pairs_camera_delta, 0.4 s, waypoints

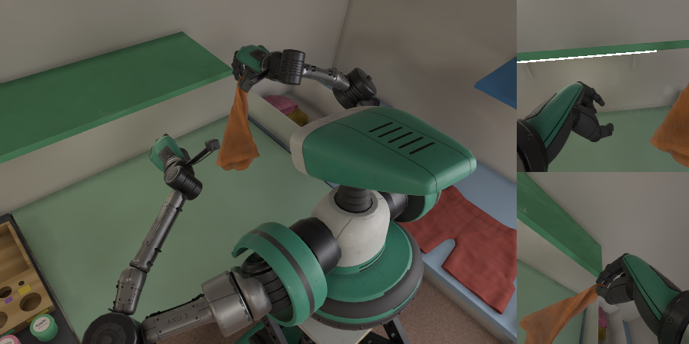R -44 -246 1012, -24 29 92, -54 -83 13, 0, tips 15 40 124, 21 55 125, 4 55 125, -12 50 122, -28 52 109. L -211 -58 1032, 6 1 100, 71 70 -5, 26, tips 15 -19 124, 15 -75 125, 7 -44 74, -10 -41 66, -22 -39 59. Base. Camera 1015, 9 -68 -72

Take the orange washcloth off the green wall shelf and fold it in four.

R: position x=+9 y=-8 z=+14 rotation rx=-3.1 ry=+7.6 rz=+1.4 grip=-1 thumb thumb_x=+1 thumb_y=+5 thumb_z=-2 index index_x=-1 index_y=-3 index_z=-2 middle middle_x=+0 middle_y=+0 middle_z=+0 ring ring_x=+0 ring_y=+0 ring_z=+0 little little_x=+0 little_y=+1 little_z=+0 | L: position x=+38 y=+13 z=+44 rotation rx=+5.5 ry=+2.1 rz=-8.6 grip=+1 thumb thumb_x=+0 thumb_y=+0 thumb_z=+0 index index_x=+0 index_y=-1 index_z=+0 middle middle_x=+0 middle_y=+0 middle_z=+0 ring ring_x=+0 ring_y=+0 ring_z=+0 little little_x=+0 little_y=-1 little_z=-1 | base forward=+0 left=+0 turn_left=+0.0
